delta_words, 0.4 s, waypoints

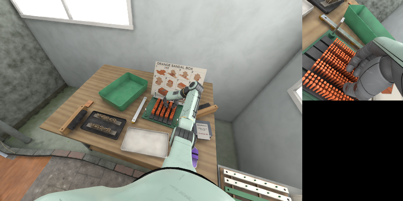R 144 726 599, -4 100 7, -93 -6 36, 25, tips 19 34 149, 31 79 150, 8 78 150, -14 48 79. Base. Head 28 48. Camera 813, 0 74 67, 100 0 0

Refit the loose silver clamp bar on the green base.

R left 144 up 7 away 13 tipnear 2 ccw 1 open 12t500493500i500506499m500507500r500500500 B500500500
